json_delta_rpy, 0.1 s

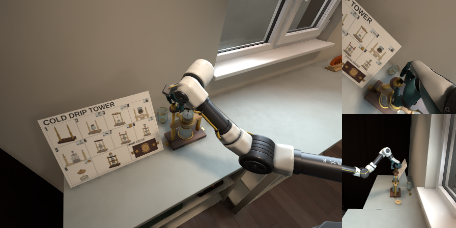R 647 -408 238, -1 -1 -100, 76 -65 -1, 21, tips 16 22 106, 17 72 107, 6 44 74, -10 40 66, -21 39 60. Base. Camera 535 63 662, 19 -70 -69, -96 -27 1

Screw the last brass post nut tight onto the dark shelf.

{"arm": {"position": {"x": 1.3, "y": 2.0, "z": 7.0}, "rotation": {"roll": 0.5, "pitch": -0.5, "yaw": -0.5}}}
